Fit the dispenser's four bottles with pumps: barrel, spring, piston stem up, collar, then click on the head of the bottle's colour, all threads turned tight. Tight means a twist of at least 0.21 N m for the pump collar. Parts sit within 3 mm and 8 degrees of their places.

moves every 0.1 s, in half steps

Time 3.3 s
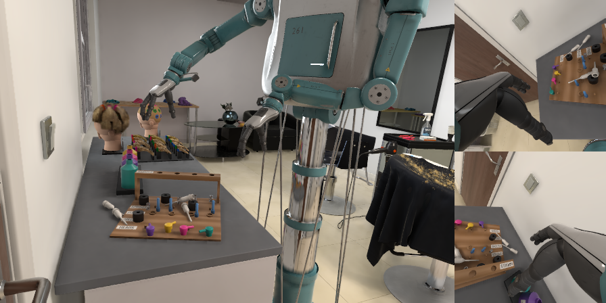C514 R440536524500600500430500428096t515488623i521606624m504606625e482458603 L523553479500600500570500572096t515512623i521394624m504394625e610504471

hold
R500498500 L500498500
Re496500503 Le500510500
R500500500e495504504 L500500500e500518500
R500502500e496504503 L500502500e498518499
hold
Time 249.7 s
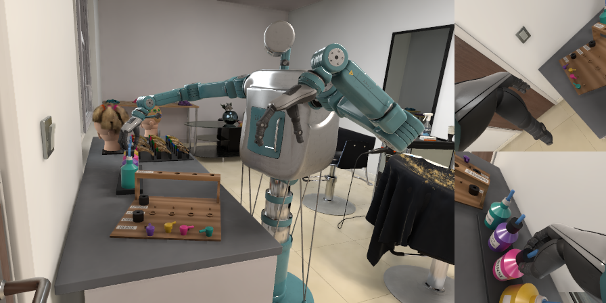C514 R393581584500600501441501419026t515526624i524567625m506567625e457518652 L535534432500600500593500536096t515512623i521394624m504394625e616526447

R501502498500576500500
R500500500500580500500
R500500500500586500500
R500502500499594502500
R500502500499602502500
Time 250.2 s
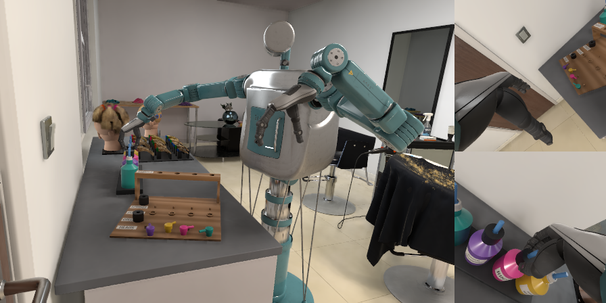C514 R393581584500600501402501480026t515526624i524567625m506567625e455520648 L535534432500600500593500536096t515512623i521394624m504394625e616526447

R500500500500604500500
R500500500500604500500
R500500500500604500500e477516408
R500500500500602500500
R500500500500602500500
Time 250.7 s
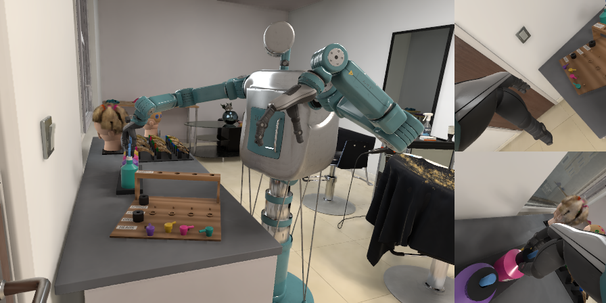C514 R393581584500600500433500575026t515525624i524567625m506566625e449526626 L535534432500600500593500536096t515512623i521394624m504394625e616526447

R500500500502600501500
R501500498502592501500
R501500498500580500500t501519494i499490497m500490496
R500500500500546500500t500506499i500497499m500496499
Rt500499500i500501500m500501500
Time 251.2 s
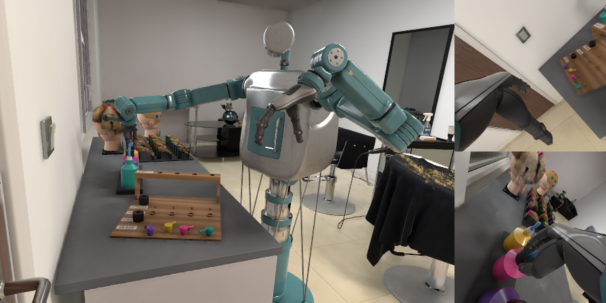C514 R393582584500600500500500600027t515525624i524567625m506567626e449526603 L534533432500600500593500536096t515512623i521394624m504394625e616526447

R500500500500494500500t500499500i499501500
R500500500500482500500t500498500i499502500m500502500
R500500500500450500500t500498500i499502500m500502500e493500560
R500502500500418500500t500495500i500505500m500506500
R499502502500398500500t500494500i500507500m500508499
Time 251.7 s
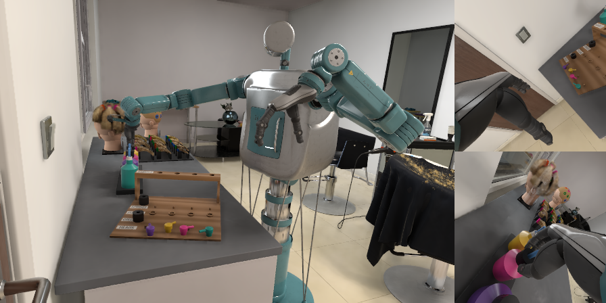C514 R393582583500600500468500595035t515521624i523571625m506571626e449527614 L535534431500600500593500536096t515512623i521394624m504394625e616526447

R499500502500392500500i500505500
R501500498498390499500t500498500m500503500e512480609
R501500498498390499500
R503500499499390497500m500499500
R502500501500390500500
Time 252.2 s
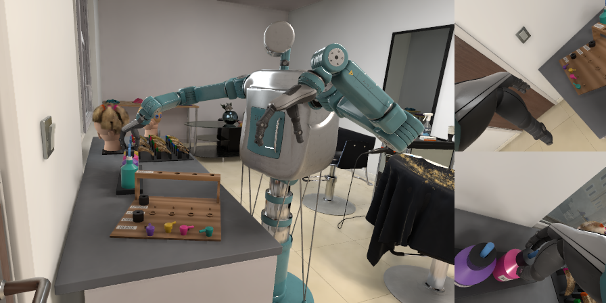C514 R393582583500600501403500522045t515517624i524576625m506577625e453523641 L535534432500600500593500536096t515512623i521394624m504394625e616526447

R500498500498394499500
R498498499498400499500e521476550
R498500499498410499500
R497498501498420499500
R496498500498426499500
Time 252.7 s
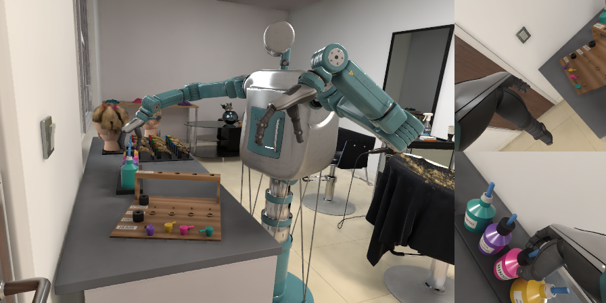C514 R394582584500600501421501439044t515517624i524576625m506576625e458518653 L535534432500600500593500536096t515512623i521394624m504394625e616526447

R496498500498428499500
R498500499500428500500
R499500497500426500500
R498500499500422500500
R500500500500414500500
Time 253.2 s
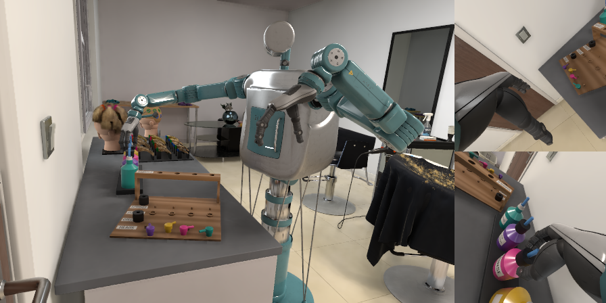C514 R393582584500600501470501405044t515517624i524576625m506576625e454522645 L535534432500600500593500536096t515512623i521394624m504394625e616526447

R501500498500412500500t500503500i500497500m500497500
R502500496500434500500t500505500i500495500m500495500
R501500498500460500500t500505500i500495500m500495500
R501500503500480500500t500505500i500495500m500495500
Rt500504500i500495500m500495500
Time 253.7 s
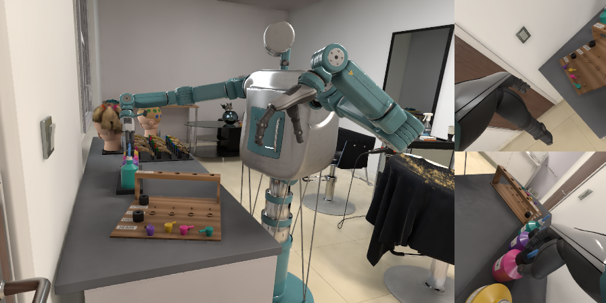C514 R393582583500600500527500404035t515522624i523571625m506571625e449523627 L535534431500600500593500536096t515512623i521394624m504394625e616526447

R500500500502500501500t500504500i500495500m500495500
Rt500499500i500495500m501500500
Rt500502500i500499500m500499500
R499500502500506500500t501512497i500496498m500495498
R497502501500532500500t502521494i499492497m499490496
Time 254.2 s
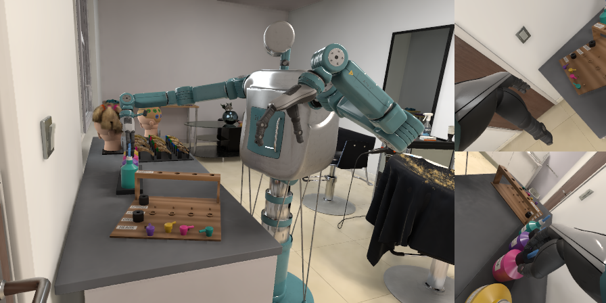C514 R393582583500600500526500403029t515524625i524567626m506568625e449523628 L535534431500600500593500536096t515512623i521394624m504394625e616526447

R497502501500560500500i499491498
R499500502500574500500t501518495i498491498m500492497
R500502500500578500500t501519495i498489497m500491497
R500502500499580502500t501521494i498488497m500489497
R500502500499580502500t502525492i498486496m500488496
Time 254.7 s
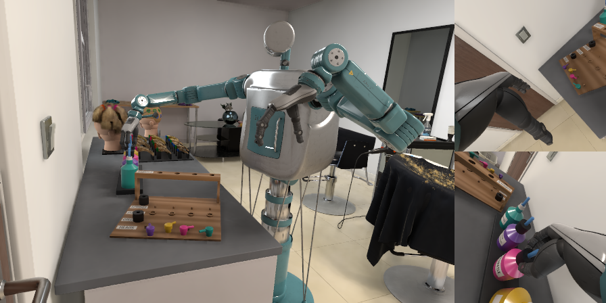C514 R393582583500600501463501407027t516525624i524567625m506567625e456522648 L535534432500600500593500536096t515512623i521394624m504394625e616526447

R500502500498578499500i498487496
R502504501498576499500
R502504501500576500500
R500504500501580498500
R500504500500586500500
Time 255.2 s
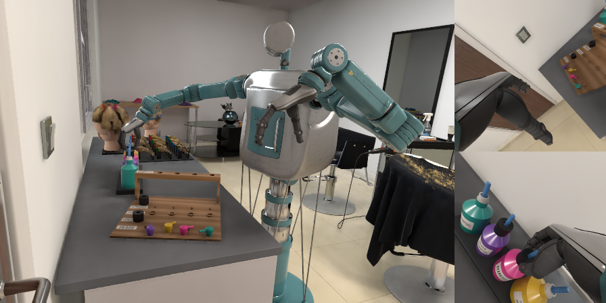C514 R393582583500600501411500454026t515526624i524566625m507567625e458520652 L535534432500600500593500536096t515512623i521394624m504394625e616526447

R500506500500596500500
R500506500500606500500
R500506500500612500500
R500508500501612498500e473524406
R500506500501592498500
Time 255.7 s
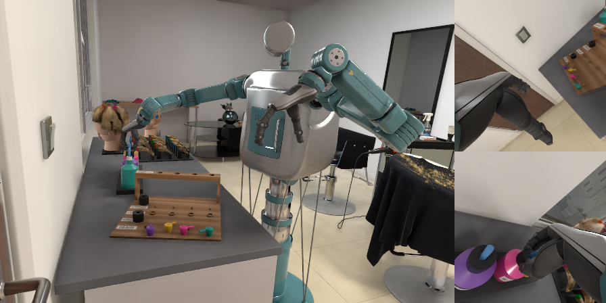C514 R393582583499600499411500546026t514526624i524566625m507567625e452526636 L535533432500600500593500536096t515512623i521394624m504394625e616526447

R502506501503564499500
R502506501503548499500t507525492m499487495
R503506504501542498500
R503506504502530496500t511525492
R504506502502516496500
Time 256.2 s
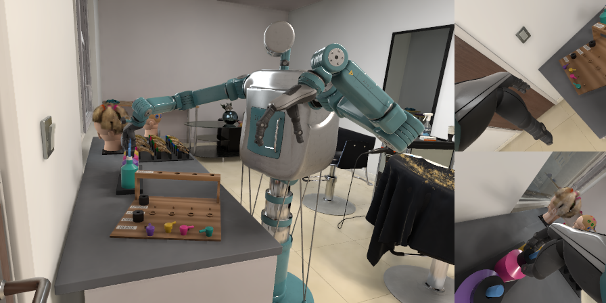C514 R393582583499600500438499579026t509526623i524565625m507568625e450529624 L535534431500600500593500536096t515512623i521394624m504394625e616526447

hold
Rt514525492
Rt513523493i498490497m499487495
Rt506510498i499495499m499494498
R503504504t499500500i500501500m500500501
R503500504t500499500m500501500
R504494502t501499500i500502500m500502500
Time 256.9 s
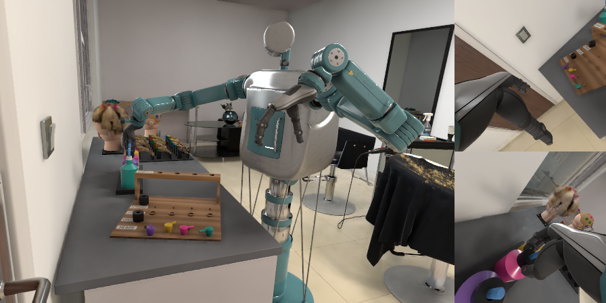C514 R393582583499600500440499580028t508524624i525566625m507569626e450529623 L535534431500600500593500536096t515512623i521394624m504394625e616526447

R502480501t501498500i500503500m500502499
R502466501t501497500i500504500m500503500
R502456501t504492500i499508500m500506500
R501456498t505494500
R501468498
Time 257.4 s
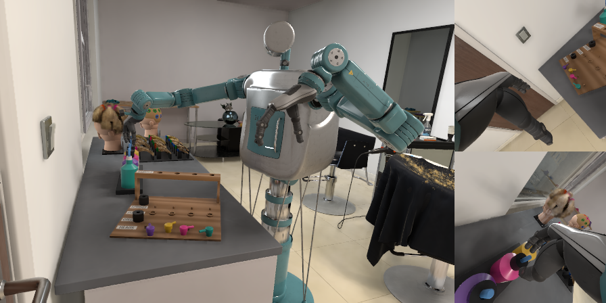C514 R393573583500600500440499580043t512517624i524574625m507576625e449526624 L535533432500600500593500536096t515512623i521394624m504394625e616526447

Rt503500501
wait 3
Rt501500500
hold
hold
R498486499500498500500
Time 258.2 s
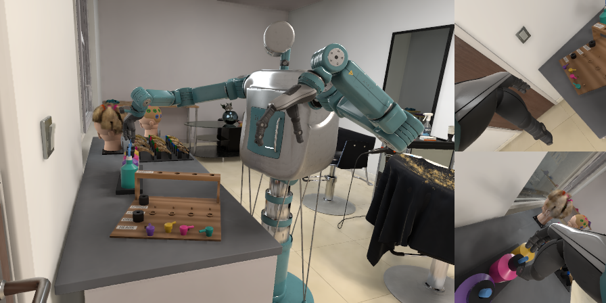C514 R393572583500600501440499580044t515517625i524576625m507577625e449525624 L535534432500600500593500536096t515512623i521394624m504394625e616526447

R500470496500496500500e496482503
R511460479500488500500e496478500
R524460456500478500500
R535472430500472500500
R542486414500470500500
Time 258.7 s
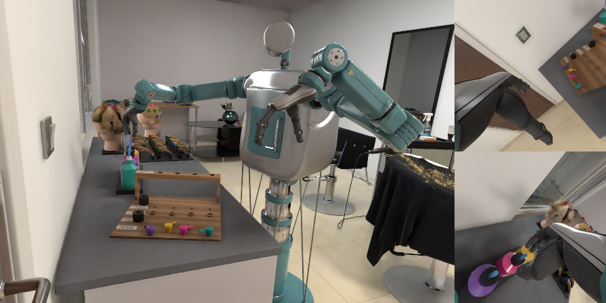C514 R398563574500600500429499571044t515517625i524576625m507577625e448521622 L535533432500600500593500536096t515512623i521394624m504394625e616526447

R546494406500470500500
R547494405500468500500
R547494405498468499500e500496445
R547494405498468499500e502494445
R547496405500470500500e506496442
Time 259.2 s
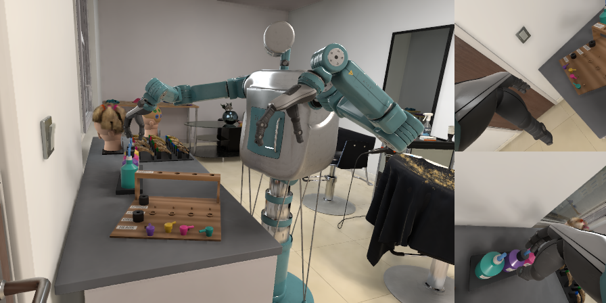C514 R410561549500600500412500547044t515517625i524576625m507577625e448522608 L535533432500600500593500536096t515512623i521394624m504394625e616526447

R547496405500470500500
R546494406500468500500
R546494406500468500500
R547498407498468499500
R547506407498468499500e520494442
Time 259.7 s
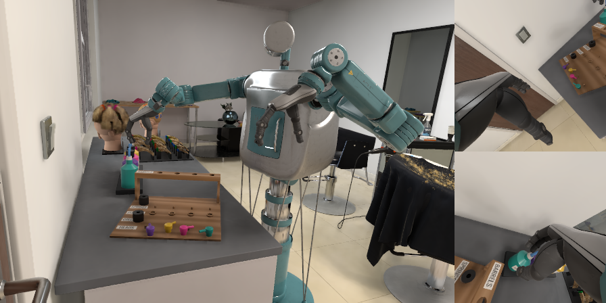C514 R422560523500600500402500520044t515517625i524576625m507577625e451521591 L535534432500600500593500536096t515512623i521394624m504394625e616526447

R540528417500466500500
R531554433500466500500
R522582459500468500500
R509598482498472499500
R503606495498476499500
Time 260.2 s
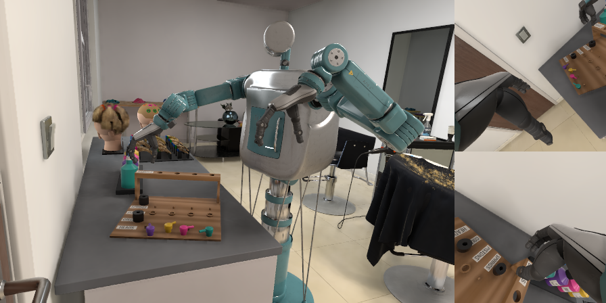C514 R429576508500600501400500490044t515517625i524576625m507577625e456528584 L535534432500600500593500536096t515512623i521394624m504394625e616526447

R500606500498478499500e507542517
R499600502500480500500
R499588502499482502500
R500564500497488501500
R500540500498494499500
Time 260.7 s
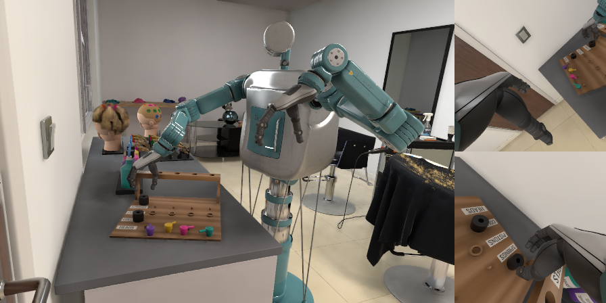C514 R429601508500600500404500473044t515517625i524576625m507577625e458538587 L535534432500600500593500536096t515512623i521394624m504394625e616526447

R500520500
hold
hold
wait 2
R500508500
R500518500
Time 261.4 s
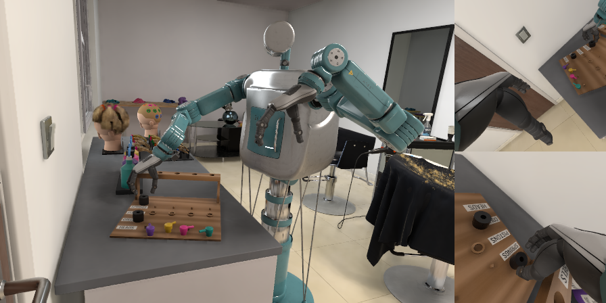C514 R429604508500600500404500473044t515517625i524576625m507577625e459539586 L535534432500600500593500536096t515512623i521394624m504394625e616526447

R501524498
R499526497t500503500i500498500m499497500
R498522499t500506500i500495500m499495500
R499518502m500495500
R500510500t500505500i500496500m500495500
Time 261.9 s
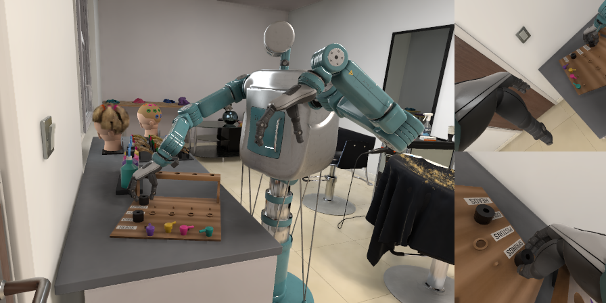C514 R429609508500600500404500473037t515521625i524573625m506573625e461542585 L535534432500600500593500536096t515512623i521394624m504394625e616526447

R500504500t500505500i500496500m500495500
Rt500505500i500496500m500495500
Rt500500499i500496500m500499500
Rt500510497i499497499m500496498
Rt501520494i499493498m500492496
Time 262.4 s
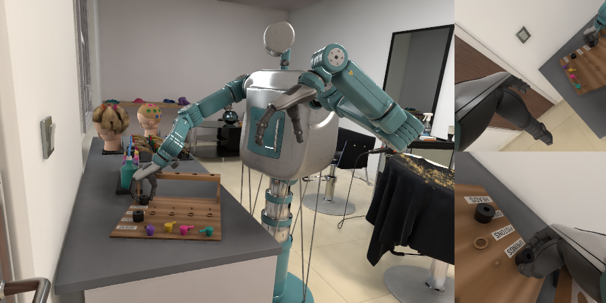C514 R429610508500600500404500473030t515524624i524568625m506569625e461542585 L535534432500600500593500536096t515512623i521394624m504394625e616526447

Rt503528491i498489497m499488495
Rt503526492
hold
Ri498488497
R500498500
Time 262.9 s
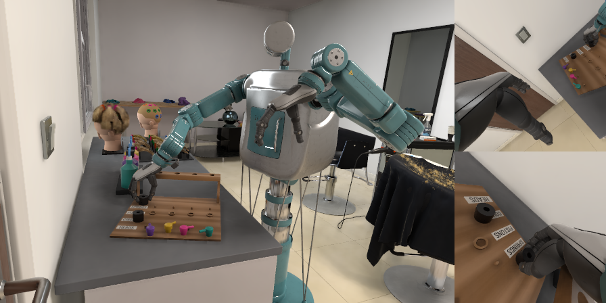C514 R429610508500600500404500473027t515527624i524569625m505569625e461542585 L535534432500600500593500536096t515512623i521394624m504394625e616526447

R500484500
R500466500500498500500e486480504
R500442500502494501500e477468513
R500418500500488500500e472462519
R498402504500484500500e470456527
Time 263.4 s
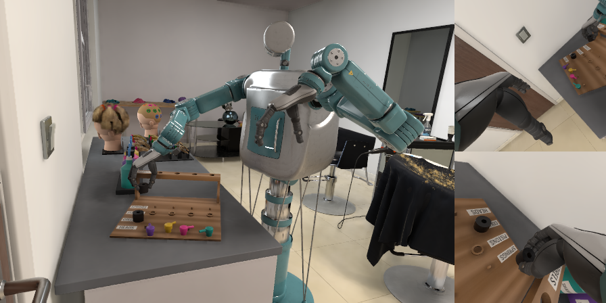C514 R429598508500600500405500468027t515527624i524569625m505569625e457536588 L535534432500600500593500536096t515512623i521394624m504394625e616526447

R494396511500482500500e469452533
R489400526500480500500e466452546
R481408544500478500500e468454564
R470422564501476498500e472458582
R466434577501476498500e478464592
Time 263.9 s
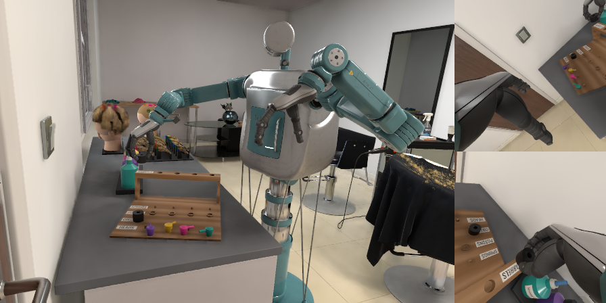C514 R424571519499600500414499448027t515527624i524569625m505569625e449524603 L535534432500600500593500536096t515512623i521394624m504394625e616526447

R463442582500476500500e485468596
R462444584500476500500e494468596
R461446586501476498500
R463448587499476497500t502523492
R461456590498476499500
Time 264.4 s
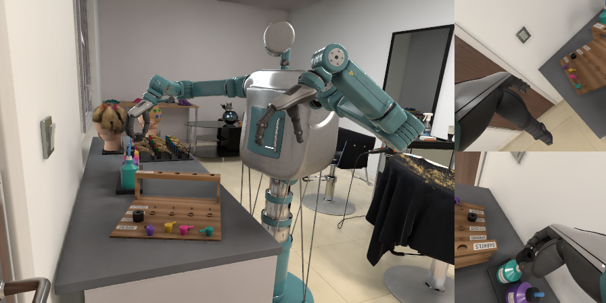C514 R415558540500600499427499432027t515527624i524569625m505569625e448516628 L535534432500600500593500536096t515512623i521394624m504394625e616526447

R459466594500474500500
R456476594500474500500
R455484596500474500500
R456496599500474500500
R456506599500474500500
